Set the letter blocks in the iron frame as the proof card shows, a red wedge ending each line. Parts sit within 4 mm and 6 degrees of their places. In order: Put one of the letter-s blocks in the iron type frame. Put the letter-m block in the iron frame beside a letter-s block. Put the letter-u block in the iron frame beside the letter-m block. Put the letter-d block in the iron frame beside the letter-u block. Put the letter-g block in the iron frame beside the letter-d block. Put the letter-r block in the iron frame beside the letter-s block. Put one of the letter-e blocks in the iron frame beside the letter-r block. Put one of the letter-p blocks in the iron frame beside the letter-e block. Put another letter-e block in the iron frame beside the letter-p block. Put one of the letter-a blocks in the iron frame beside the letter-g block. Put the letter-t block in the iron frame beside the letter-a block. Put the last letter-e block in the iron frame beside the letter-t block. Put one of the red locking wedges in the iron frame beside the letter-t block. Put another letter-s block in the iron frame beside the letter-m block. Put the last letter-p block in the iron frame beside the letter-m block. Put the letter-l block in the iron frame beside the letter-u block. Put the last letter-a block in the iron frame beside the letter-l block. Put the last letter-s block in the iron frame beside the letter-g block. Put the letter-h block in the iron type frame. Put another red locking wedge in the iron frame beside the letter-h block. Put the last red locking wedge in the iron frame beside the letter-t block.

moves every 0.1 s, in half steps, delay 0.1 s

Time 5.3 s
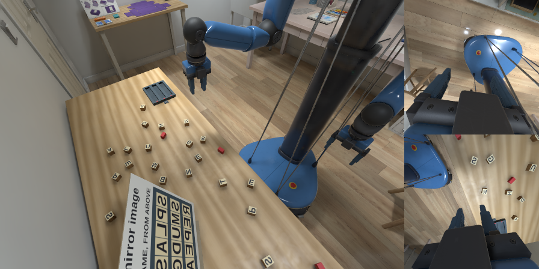C551 R490618402496600504411498455038e557578436 L636670358500600500438500578094e685564398

B523481526
B516487518
B508493509
hold
hold
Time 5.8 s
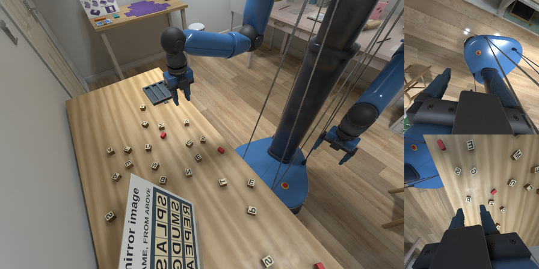C551 R479618391496600504414499449038e547578432 L628670358501600500432500573094e676564401

hold
hold
hold
hold
R500504500 L500504500
